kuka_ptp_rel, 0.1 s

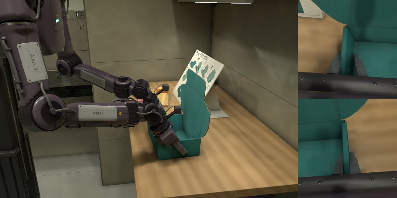R joints 8 18 -44 82 12 -46 35, 535 -99 31, 62 3 -78, 5 -100 1, 9. L joints 3 13 -37 84 21 -51 22, 528 123 40, 58 7 -81, 4 -100 -5, 27. Torso joints 933. Base. Camera 318 -960 556, 10 93 -34, 99 -12 -3

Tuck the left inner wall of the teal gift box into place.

R: GRIP(6.3)
L: PTP_REL {A1 -0.25, A2 0.36, A3 -0.22, A4 0.21, A5 0.36, A6 0.70, A7 0.00}
L: GRIP(22.7)
